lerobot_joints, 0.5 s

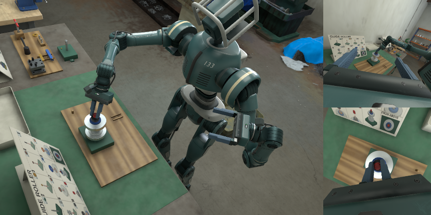R joints 78 34 -74 89 -110 74 22, 586 -111 194, 38 23 -90, 53 -85 1, 19. L joints 5 39 54 132 -65 84 -15, 327 307 423, 62 -78 -7, -78 -62 6, 110. Torso joints 481. Base. Camera 918 606 1095, -50 -48 -72, -79 59 15
{"right_j1.pos": 77.6, "right_j2.pos": 33.5, "right_j3.pos": -74.3, "right_j4.pos": 88.6, "right_j5.pos": -110.3, "right_j6.pos": 74.3, "right_j7.pos": 21.7, "right_grip.pos": 17, "left_j1.pos": 5.1, "left_j2.pos": 38.5, "left_j3.pos": 53.7, "left_j4.pos": 131.6, "left_j5.pos": -64.9, "left_j6.pos": 83.5, "left_j7.pos": -15.1, "left_grip.pos": 100, "t1.pos": 481.0, "forward.pos": 0.0, "left.pos": 0.0, "turn_left.pos": 0.0}

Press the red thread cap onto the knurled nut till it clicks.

{"right_j1.pos": 76.6, "right_j2.pos": 33.3, "right_j3.pos": -74.7, "right_j4.pos": 88.1, "right_j5.pos": -111.0, "right_j6.pos": 73.1, "right_j7.pos": 21.4, "right_grip.pos": 0, "left_j1.pos": 5.1, "left_j2.pos": 38.6, "left_j3.pos": 53.4, "left_j4.pos": 131.5, "left_j5.pos": -65.0, "left_j6.pos": 83.4, "left_j7.pos": -15.1, "left_grip.pos": 100, "t1.pos": 480.6, "forward.pos": 0.1, "left.pos": 0.0, "turn_left.pos": 0.0}
